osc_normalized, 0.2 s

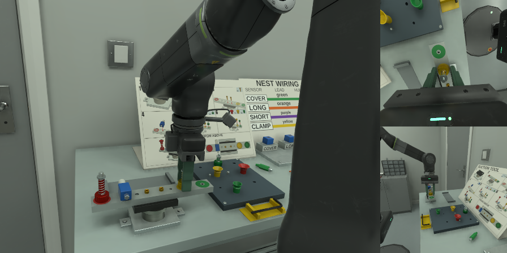R 483 -2 84, 0 0 -100, -99 14 0, 33. Base. Camera 18 194 364, 88 -38 -29, -37 -92 7

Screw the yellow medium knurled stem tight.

[-0.002, -0.001, -0.003, 0.000, 0.001, -0.340, 0.99, 0.000, 0.000, 0.000]
